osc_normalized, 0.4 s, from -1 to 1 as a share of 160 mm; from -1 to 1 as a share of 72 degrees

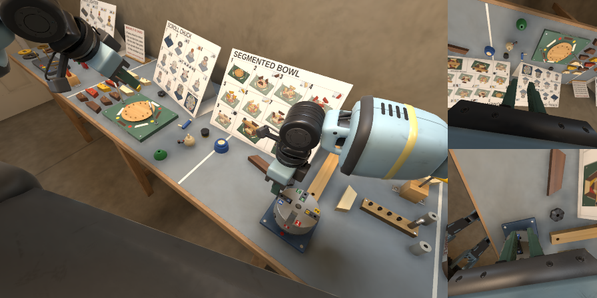R 425 -23 107, 0 1 -100, 94 -33 0, 21. L 467 380 315, 57 -1 -82, 30 94 19, 21. Base. Head 19 48. Camera 121 25 555, 64 21 -74, 32 -95 0

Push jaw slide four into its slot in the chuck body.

[-0.005, -0.020, 0.000, 0.000, 0.000, 0.000, 0.61, 0.000, 0.000, 0.000, 0.000, 0.000, 0.000, 0.61, 0.000, 0.000, 0.000, 0.000, 0.000]
